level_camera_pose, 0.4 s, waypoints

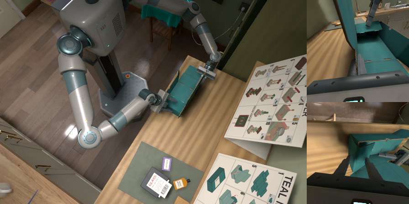R 109 1081 391, 60 80 9, 47 -44 77, 58. L 275 1134 516, -47 47 -75, -85 0 53, 3. Base. Camera 2053, -1 93 36, 100 1 0
R527770348560580509547456577058 L569783379453547425415500553003 B500500500

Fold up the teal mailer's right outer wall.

R528779348543588480552494585051 L569783379454547425415500552000
